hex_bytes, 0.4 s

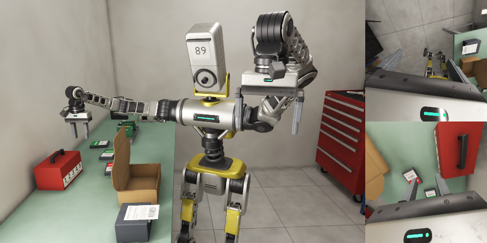R -496 406 1095, -1 100 0, -100 -1 6, 45. L 186 183 531, 0 100 0, -91 0 41, 110. Base. Camera 635, -1 30 95, 100 3 0

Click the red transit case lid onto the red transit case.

8027EE8037F67F480A97E800800800800800800000800800800
